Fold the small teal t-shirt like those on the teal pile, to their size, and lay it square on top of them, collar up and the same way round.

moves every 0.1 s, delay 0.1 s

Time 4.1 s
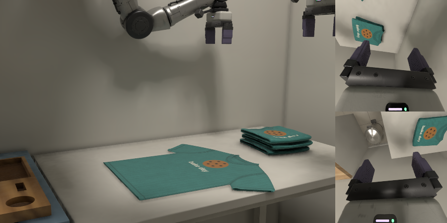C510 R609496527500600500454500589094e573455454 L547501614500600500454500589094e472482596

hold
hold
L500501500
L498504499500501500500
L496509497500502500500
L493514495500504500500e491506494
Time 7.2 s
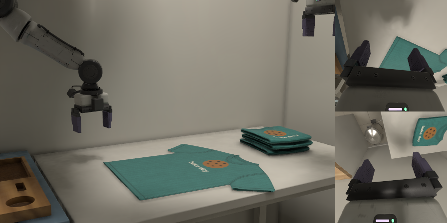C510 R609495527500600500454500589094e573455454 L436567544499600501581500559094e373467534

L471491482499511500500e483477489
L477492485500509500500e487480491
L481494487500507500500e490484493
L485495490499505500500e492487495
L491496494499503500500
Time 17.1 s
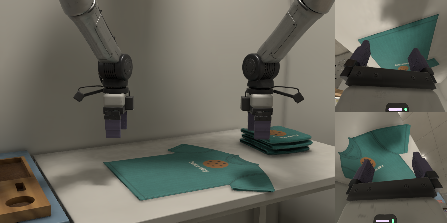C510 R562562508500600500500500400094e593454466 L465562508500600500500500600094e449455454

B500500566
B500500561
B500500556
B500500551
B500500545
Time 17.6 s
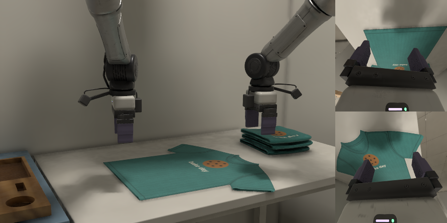C510 R565562520500600500524500403094e605454486 L471562497500600500476500597094e468455442

B500500539
B500500533
B500500527
B500500520
B500500513
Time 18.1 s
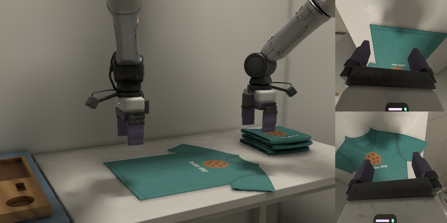C510 R566562527500600500537500407094e609454497 L476562492500600500464500593094e478455437

B500500506
hold
hold
R500512502500500500460 L501512500500500500460
R501524503500499500460 L502524501500499500460
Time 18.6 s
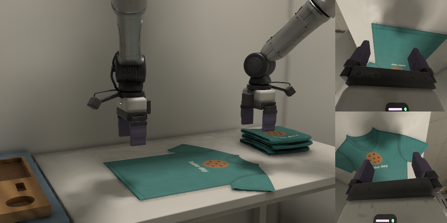C510 R566563528500600500538500408094e609455498 L476563491500600500462500593094e479457437

R501528505500499500460 L502528502500499500460
R501527504500499500460 L502527501500499500500
R501527504500499500464 L502527500500499500460
R501527504500499500500 L502527501500499500461
R501528504 L502527501500499500500
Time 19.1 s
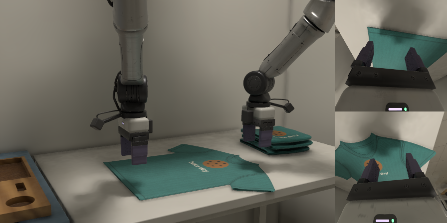C510 R567578530500600500540500408057e605466505 L477578491500600500460500592069e479466445

R501528503500499500500 L502527500500499500500
R501527503 L502527500500499500500
R501525504500499500500 L502526501500499500500e503515518
R501519503 L501519501
R500512501 L501512500
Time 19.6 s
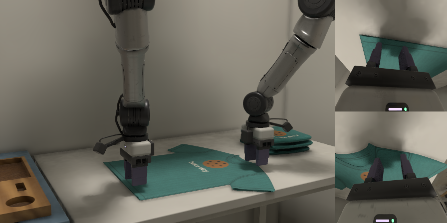C510 R567593532500600500541500409044e600475512 L479593492500600500459500591043e479475454

R500507499 L500507499
R500505499 L499505500
R500504500 L500503500
L500502500
R500502500 L500503500
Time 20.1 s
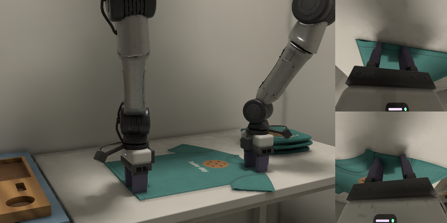C510 R567596532500600500541500409044e598476513 L479596492500600500459500591043e479476456

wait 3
R500502500500500500497 L500503500500500500497
R500502500500500500496
R500502500500500500508
R500502500500500500497 L500503500500500500508
hold
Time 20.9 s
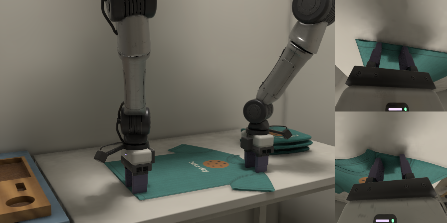C510 R567596532500600500541500409040e598476513 L479596492500600500459500591041e479476456

L500502499500500500497
hold
hold
R501502500500500500497 L500503500500500499508
hold
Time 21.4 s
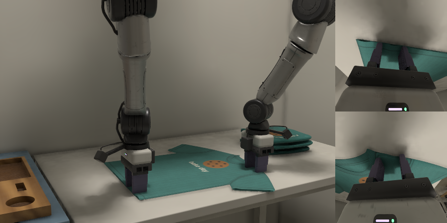C510 R567596532499600500541500409036e598476514 L479596492500600500459500591038e479476456

R501502501500500499497 L500503500500500500497
hold
R500502501500500500497
L500503500500500500508
R501502500500500500497 L500503499500500500497
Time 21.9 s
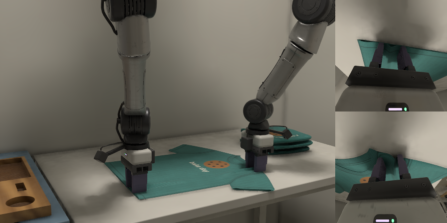C510 R567596532500600500541500409031e598476514 L479596492500600500459500591036e479476456

hold
R501502500500500499497
L500503500500500500508
R501502500500500500497 L499503500500500500497
hold
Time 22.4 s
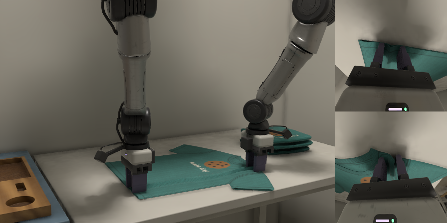C510 R567596532500600500541500409023e598476514 L479596492500600500459500591033e479476456

R501502500500500500497
hold
R501502500500500499497 L500503500500500500497
hold
R500502501500500500497 L500503500500500500497
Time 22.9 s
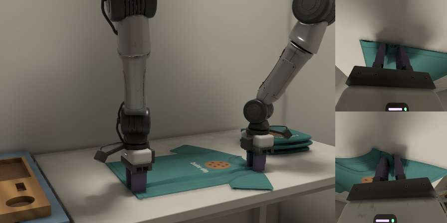C510 R567596532500600500541500409018e598476513 L479596492500600500459500591028e479476456

hold
R500502500500500500497 L500503500500500499497
hold
R501502500500500499497 L499503500500500500497
hold
